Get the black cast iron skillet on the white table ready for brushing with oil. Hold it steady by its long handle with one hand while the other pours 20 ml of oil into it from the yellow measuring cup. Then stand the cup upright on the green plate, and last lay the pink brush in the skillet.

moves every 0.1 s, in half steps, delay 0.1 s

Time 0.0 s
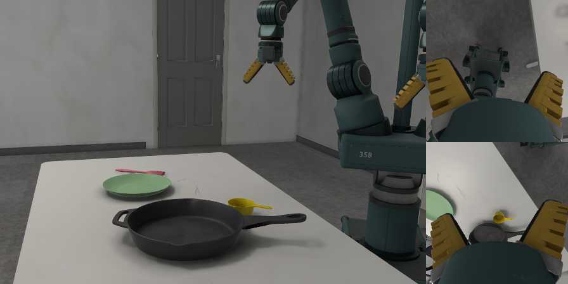C513 R537528574500600500597500476087e585438629 L612534488500600500403500523087e672453539

hold
R498506494500496500500 L494504500499504503500
R498514486503490501493 L483512499497508503495
R497526470505482503500 L465524496494516508500
R494542454510472505487 L446536494491528511490
R490558436513460506500 L429548489488538516500
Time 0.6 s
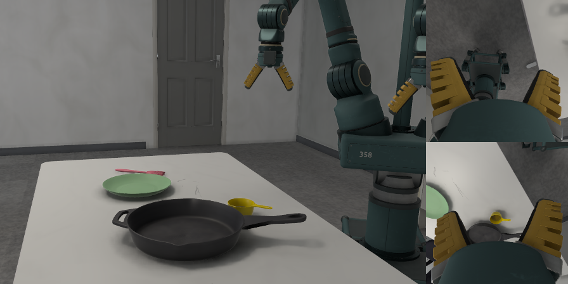C513 R536532569499600503599502486077e582439626 L607537487495600497405497532079e670455538

R488570422513452506492 L415558489485544519495
R488576416515448508500 L413558490484544522500
R490578415516446510492 L422552493485538519500
R489578413516446510500 L441538494490530516500
R489578413515446508491 L460524494493520511500
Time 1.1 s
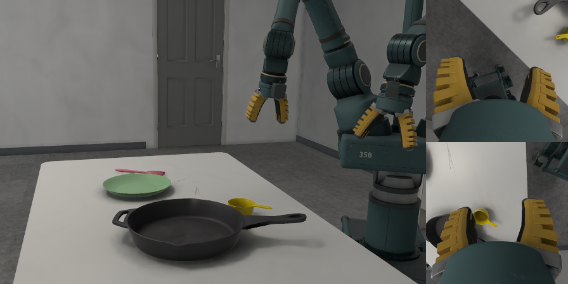C513 R533551549488598514595507532061e563445603 L586551485477597490424489565072e662464531

R489578413515444508500 L480514496495512506500
R488578416515446508491 L493506498497504503497
R487580414516444510500 L498500501499500503497
R485576414514446510494 L500500500
R488570422513450508500
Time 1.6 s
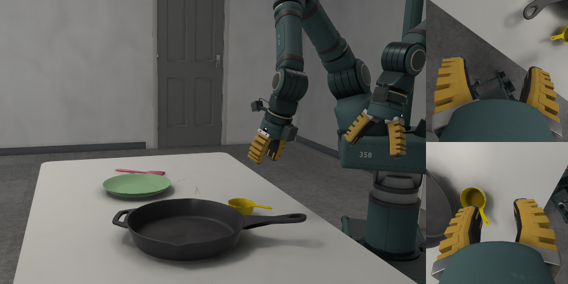C513 R530572525473594519567504574042e551461576 L582554485472595489430488570070e660467528

R491560432511458507497
R492546448508468506500
R493530466506478505500
R495514483503486503500
R498504494
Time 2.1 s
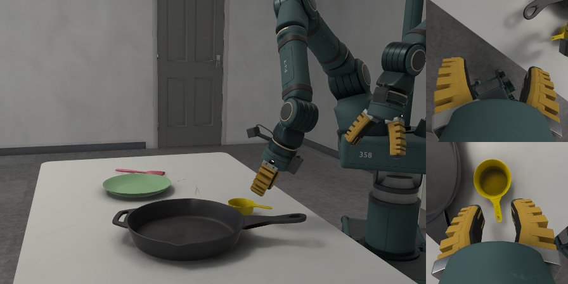C513 R528585511463591517541500591040e550476559 L583554484472595489430488570070e660467528

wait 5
R498500501
hold
hold
hold
R502508499
R504518499
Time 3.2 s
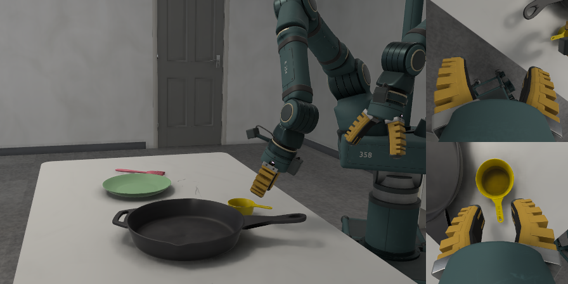C513 R528585511463591516540500592040e550476558 L583554485472595489430488570070e660467528

R508534498
R509546495
R510548497
R508540498500498500500e493528485
R504526499
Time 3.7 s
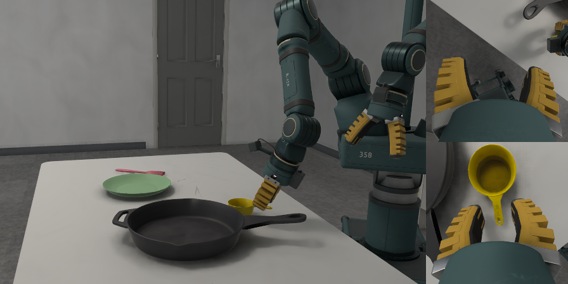C513 R529594510463591517540500592040e550482554 L583554485472595489430488570070e660467528

R502516499
hold
hold
R500500500500500500466
hold
hold
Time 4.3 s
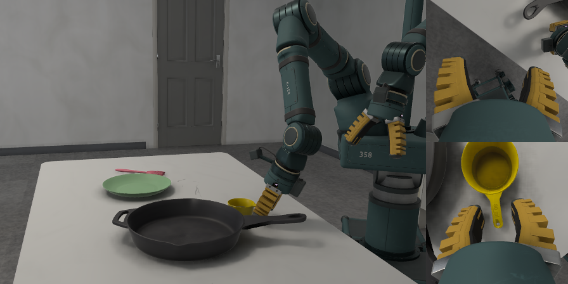C513 R530598510462591516539500592040e549485552 L583554485472595489430488570070e660467528

hold
hold
hold
hold
hold
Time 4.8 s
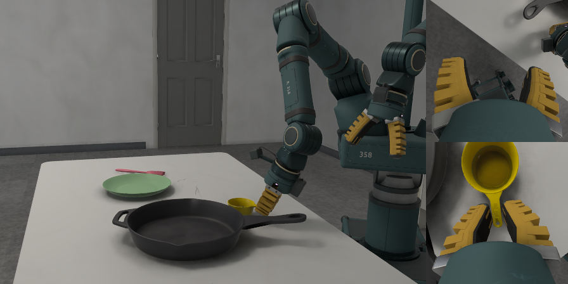C513 R530598510462591516539500592015e549485552 L583554485472595489430488570070e660467528

R500498500
R501492502
R501480502
R503474501
R503478501
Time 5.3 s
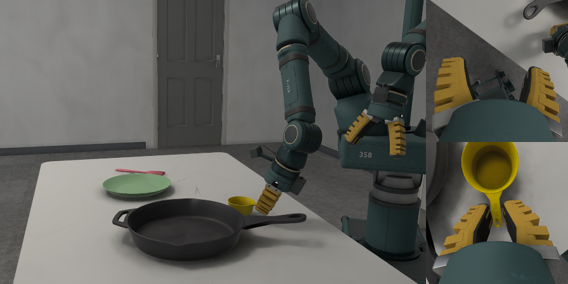C513 R530596510462591516539500592015e549484553 L582554485472595489430488570070e660467528

R503486501
R500492500
hold
hold
hold
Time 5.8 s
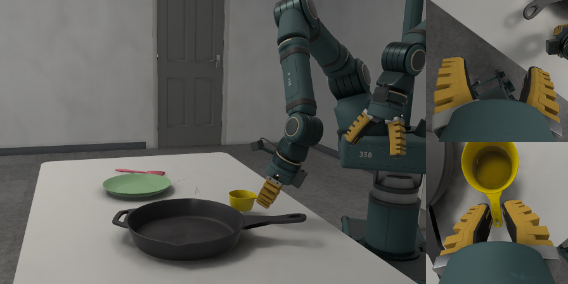C513 R530592511462591516539500592015e550481555 L583554485472595489430488570070e660467528

hold
hold
R502500499
hold
hold
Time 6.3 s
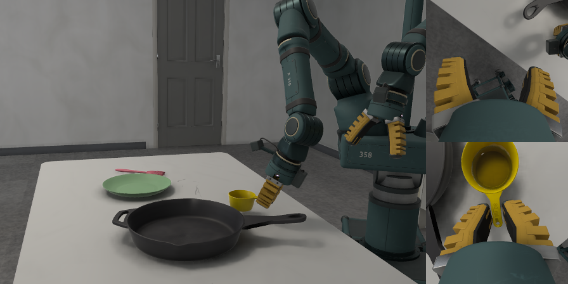C513 R530592510462591516540500592015e550481554 L583554485472595489430488570070e660467528

hold
hold
R500492500
R499484498
R497470497
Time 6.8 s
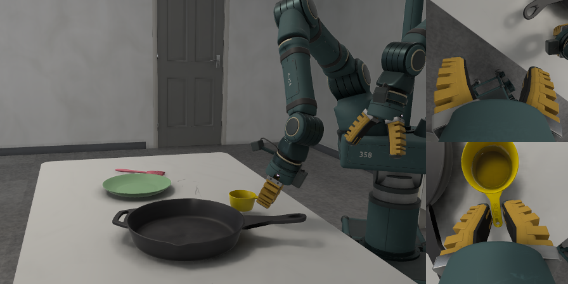C513 R531592510462591516540500592015e550481555 L583554485472595489430488570070e660467528

R491460492 L498500501500502500500
R479456481500494500500 L489508499499506503500
R467460469500488500500 L474518498495514506495
R454472454499480498500 L452534494491524511500
R443486445499472498500 L432546492488534516492
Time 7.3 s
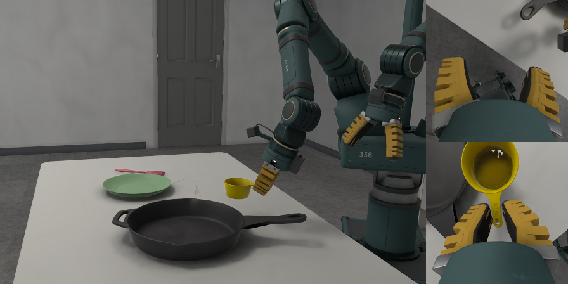C513 R527582506462591515535500594015e550477558 L580555484470595489434488574070e659469527

R439498440499468498500 L413558490485544519500
R439508442500466500500 L401566487482550523500
R442514443500466500500 L396570489481554525500
R445516446497468499500 L396568491481554527500
R451516451497470499500 L405562491485548524500
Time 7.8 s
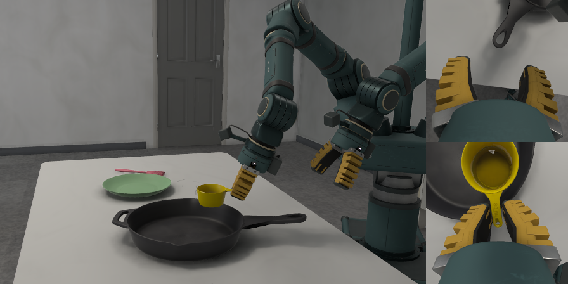C513 R511582492461592504508499600015e545486555 L557571482450586493470491595064e651491517

R458516459498476501500 L419554490486540521500
R472512471500482500500 L445538492488530516500
R482508483500490500500 L467524496493520511500
R491502492498494501500 L482510497
hold
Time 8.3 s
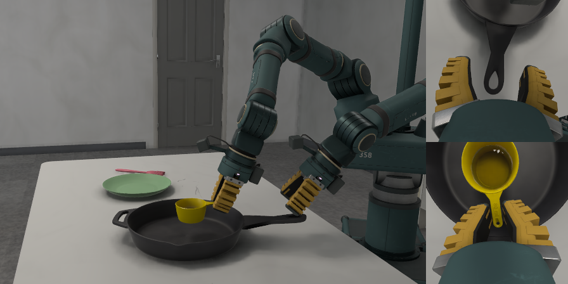C513 R501585482462593496489499599015e542497553 L539583480436577503504499600064e642520515

R500500500500500500500
L501500502
hold
hold
hold
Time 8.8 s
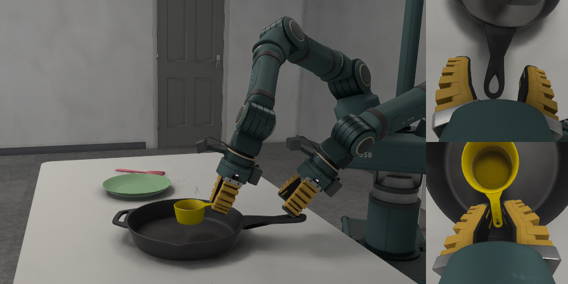C513 R501586482462593496488500599015e541497553 L538583480436577503505500600064e641521515

L500512500
L498526501
L498540501
L497542499498500501460
L498536501498500501460
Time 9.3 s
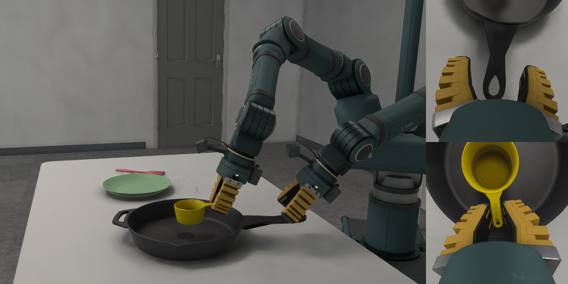C513 R501586482462593496488500599015e541497553 L538588480436577503505500600064e640524516

L500520500500500500460
L500508500500500500461
hold
hold
hold
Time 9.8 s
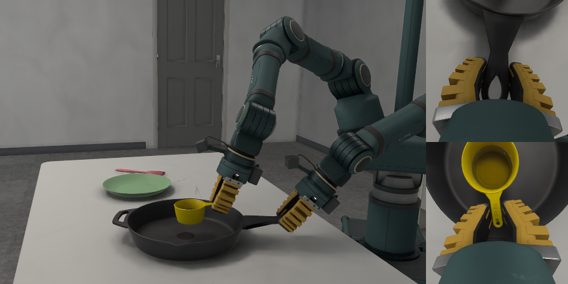C513 R501586482462593496488500599015e541497553 L538593480436576503505500600031e639528516

hold
hold
R500498500497500497500
R500496500492500494500
R498494501487500492500
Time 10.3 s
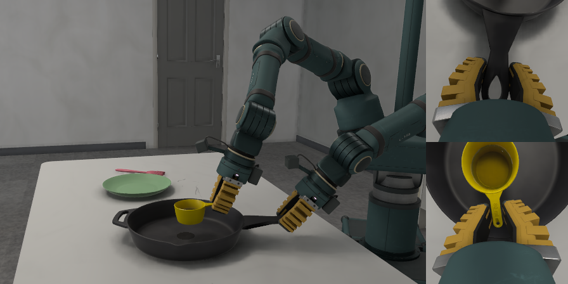C513 R501586482463593495488501599015e541497553 L538593480436576503505500600031e640528516

R498494501481500487500
R499492503476500483500
R497490505472500479500
R499490503472500477500
R497490503472500477500 L500502500500500500490
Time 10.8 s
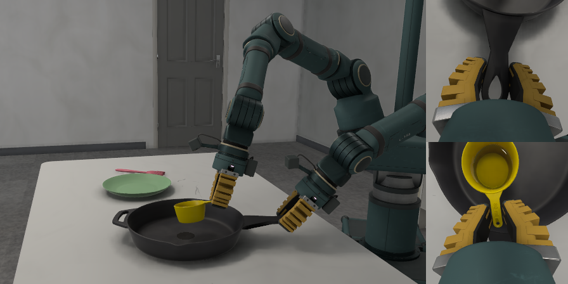C513 R501584482475594478489520597015e536494562 L538593480436576503505500600031e640528516

R495490504470500478500
R495490506471500480500
R495490506473500481500
R497492505477498482500
R497494503481498485500
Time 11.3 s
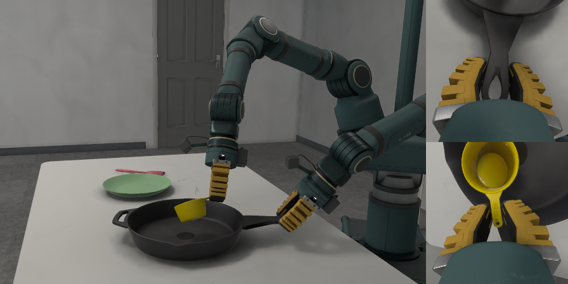C513 R500581483492589454496546589015e527496575 L538593480436576503505500600031e640528516

R497496503481500487500
R499496503484500488500
R497496503484500488500
R497496503484500488500
R497496503484500488500
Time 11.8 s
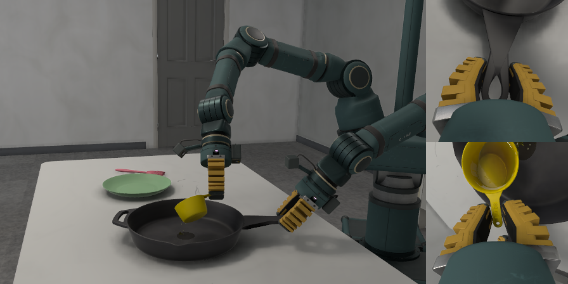C513 R499579484503580440502560580015e521503585 L538593480436576503505500600031e640528516

R499498504484500488500
R497498505486500488500
R497498503488500489500
R496496501489500493500
hold
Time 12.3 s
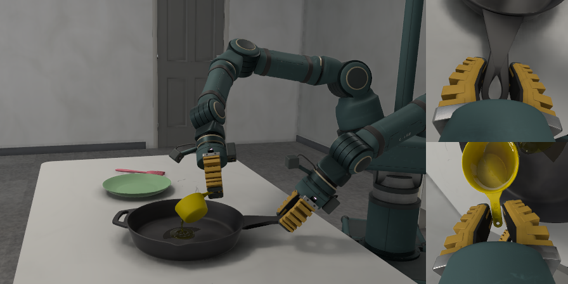C513 R499579485511571430509569572015e517511594 L538593480436576503505500600031e640528516

R500498500497500499500
R500500500
hold
hold
hold
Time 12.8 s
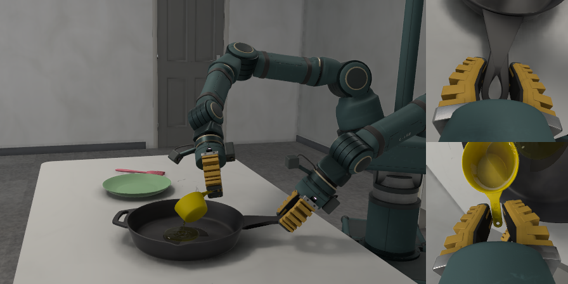C513 R498578486512569428510571570015e516513595 L538593480436576503505500600031e640528516

hold
hold
hold
hold
R501502497503500503500
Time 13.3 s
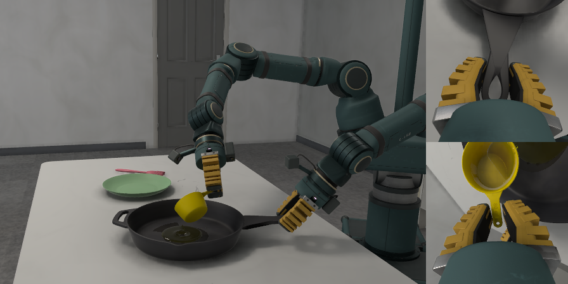C513 R498578486512569428510571570015e516513595 L538593480436576503505500600031e640528516

R503504497509500508500
R505504494516500512500
R505506494521500514500
R505508494527500519500
R505508494530500522500
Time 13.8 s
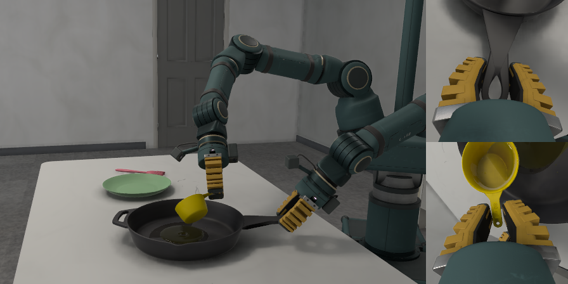C513 R499579485507576436505564576015e519506589 L538593480436576503505500600031e640528516

R504506492530500522500
R504508492530500522500
R503510495530502522500
R503510495530502522500
R503510495530500522500e534492447
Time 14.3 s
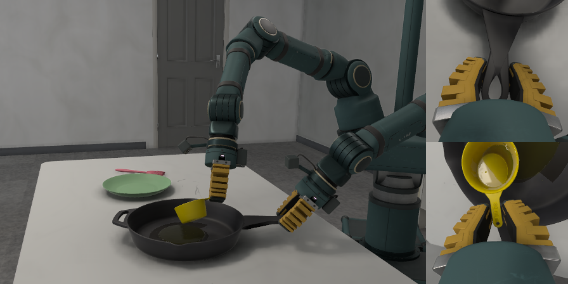C513 R500582483490590458494541591015e528495573 L538593480436576503505500600031e640528516

R503510495530500522500
R503512497530500522500
R503510497528500523500
R503508497526500521500
R501508497522500516500
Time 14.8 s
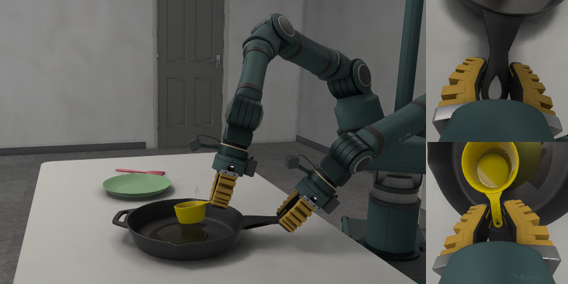C513 R501584482472594483489514598015e537495559 L538593480436576503505500600031e640528516

R501506497516500512500
R500504500511500507500
hold
hold
R499500498
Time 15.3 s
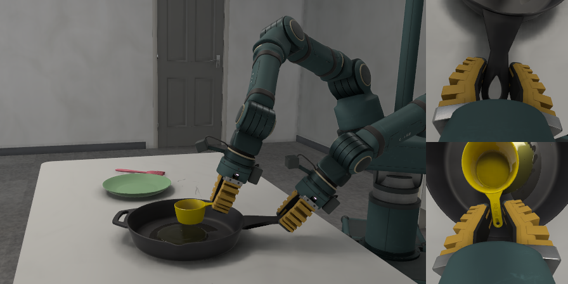C513 R501586482463593496488500599015e542497553 L538593480436576503505500600031e640528516

hold
hold
L500502500500502500532
R496498508
R489494518501502502500
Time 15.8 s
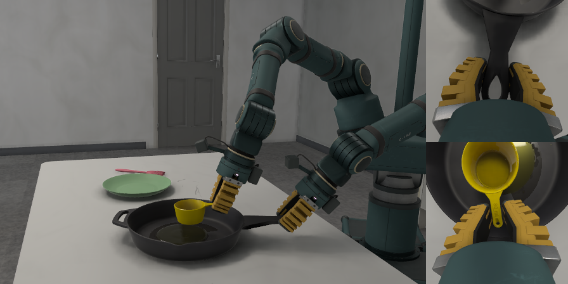C513 R501586482463593495488500599015e542497553 L538593480436576503505500600031e640528516

R479490534501506502500
R474488550500510500500 L500500500500500500500
R464486566500512500500
R456488579500512500500
R452492587500514500500
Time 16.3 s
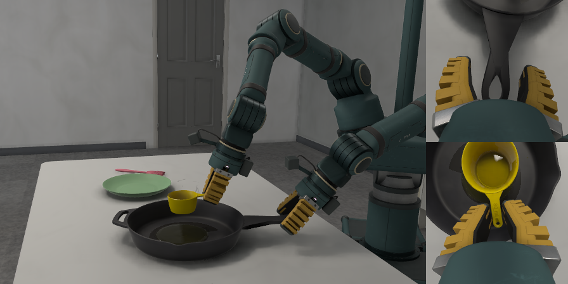C513 R495583492462592498494500600015e539491559 L538593480436577503505500600063e640528516

R449494590500516500500
R449496592501516502500
R446500595501516502500 L500498500
R448502594502516499500 L500490500
R448504592502516499500e480492548 L500482500
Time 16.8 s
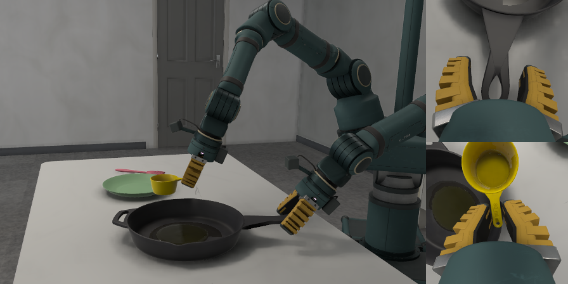C513 R482582516461592503508500600015e535484572 L538593480436576503505500600063e640528516

R449508592501514502500 L500466500
R453514589501514502500 L498452501
R451516589501514502500 L500436500
R451520585500514500500 L500428500
R455526582500514500500 L500422500
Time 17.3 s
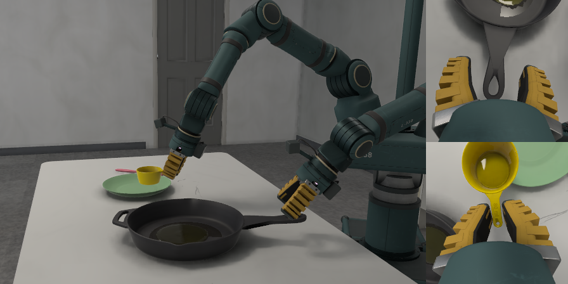C513 R469584540461592509521500598015e530483582 L538583480436577503505500600063e641521515

R460530572501512502500 L498426501500500500497
R468532558501508502500 L500434500
R476532543500506500500 L500444500
R484532530500504500500 L500460500
R490528516 L499474498
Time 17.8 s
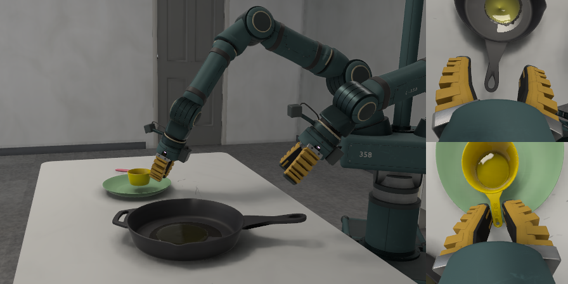C513 R459592557462592513531500595015e525488588 L538565480436576503505500600063e643509516

R497518505 L500490500
R500510500
hold
L500500500
hold
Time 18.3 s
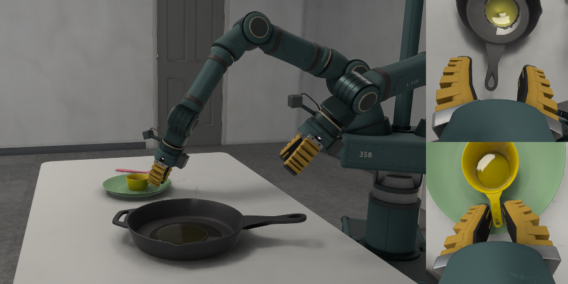C513 R458596560462592513531500595015e524491588 L538561480436576503505500600061e643507516

R500502500
hold
hold
R500502500500500500524
hold
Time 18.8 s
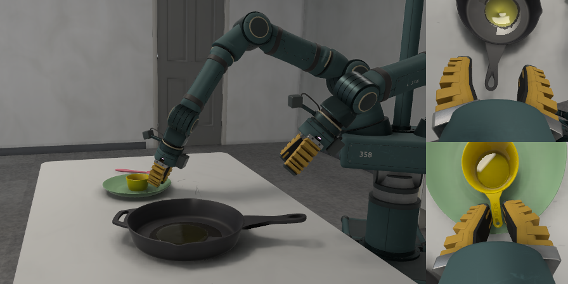C513 R458596559462592513531500595015e524491588 L538561480436576503505500600061e643507516

hold
hold
hold
hold
hold
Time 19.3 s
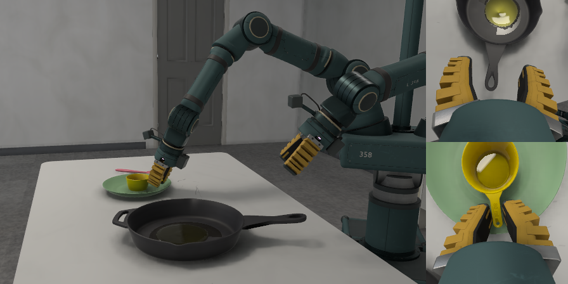C513 R458597559462591513531500595015e524491588 L538561480436576503505500600061e643507516

hold
hold
hold
R500494500
R502486499
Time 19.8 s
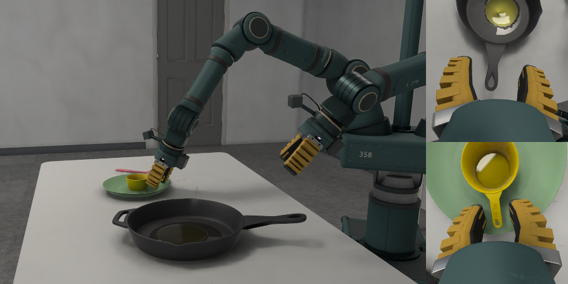C513 R458597559462592513531500595035e524491588 L538561480436576503505500600061e643507516

R503472503499500498500
R503462510499500496500
R498456528498500492505
R491460549496500489500
R482472575495500483512
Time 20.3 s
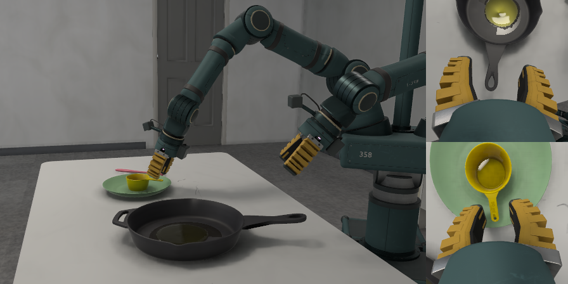C513 R458589562464593512531500595035e525486592 L538562480436576503505500600061e643507516

R473488599492500475500
R467502613491500471500
R464512618491500471500
R468514611490500474500
R472514597491500478500
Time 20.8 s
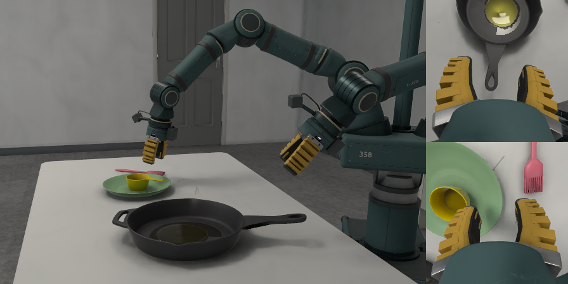C513 R451586587485599506531499595049e521489613 L538561480436576503505500600061e643507516

R479512578494500481500
R485510551496500487500
R492506528498500492500
hold
hold
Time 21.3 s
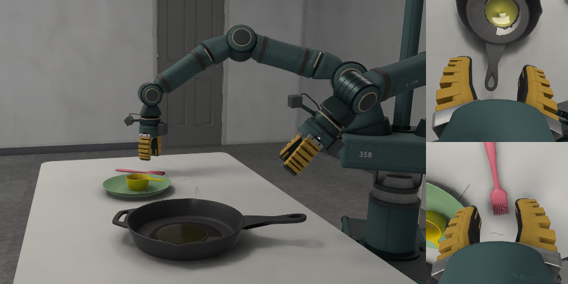C513 R447589605500600500532500595049e518500624 L537562480436576503505500600061e643507516

R499500498
hold
R500506500
R500514500
R499530498
